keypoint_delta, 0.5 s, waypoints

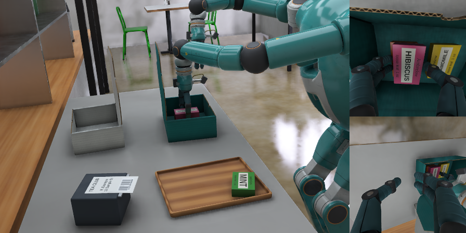R 65 377 1570, -6 96 -28, 12 -27 -95, 27, tips 0 -23 146, 12 21 147, -12 21 147. L 5 508 1384, -1 100 1, 11 1 -99, 63, tips 0 41 145, 12 -40 146, -12 -40 146. Base. Camera 550, -3 35 94, 100 8 0

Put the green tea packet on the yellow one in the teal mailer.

R500500500501499496500501504t500500500i500500500m500499499 L505430482505501497496501505t500499500i500499500m500500500 B500500500
